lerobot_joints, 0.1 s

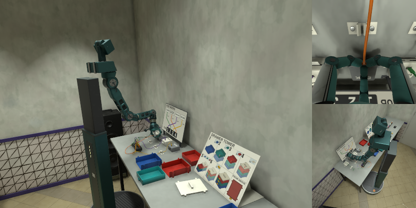R joints 6 16 73 -32 -106 -48, 459 -103 28, 19 -7 -98, 75 65 10, 6, tips 0 -13 135, 11 6 135, -7 4 134. Torso joints 781. Base. Camera -809 -1589 825, 64 74 -23, 75 -66 -6
{"j1.pos": 6.2, "j2.pos": 16.2, "j3.pos": 73.5, "j4.pos": -31.6, "j5.pos": -106.2, "j6.pos": -47.7, "grip.pos": 4, "thumb_x.pos": 0.0, "thumb_y.pos": -12.8, "thumb_z.pos": 135.5, "index_x.pos": 11.1, "index_y.pos": 6.4, "index_z.pos": 135.5, "middle_x.pos": -7.1, "middle_y.pos": 4.1, "middle_z.pos": 134.3, "t1.pos": 781.4, "forward.pos": 0.0, "left.pos": 0.0, "turn_left.pos": 0.0}

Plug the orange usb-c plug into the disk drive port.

{"j1.pos": 6.2, "j2.pos": 15.8, "j3.pos": 74.7, "j4.pos": -31.9, "j5.pos": -105.3, "j6.pos": -47.1, "grip.pos": 0, "thumb_x.pos": 0.0, "thumb_y.pos": -6.0, "thumb_z.pos": 130.8, "index_x.pos": 4.1, "index_y.pos": -0.6, "index_z.pos": 129.5, "middle_x.pos": -4.6, "middle_y.pos": 1.4, "middle_z.pos": 131.9, "t1.pos": 781.4, "forward.pos": -0.2, "left.pos": 0.0, "turn_left.pos": 0.0}
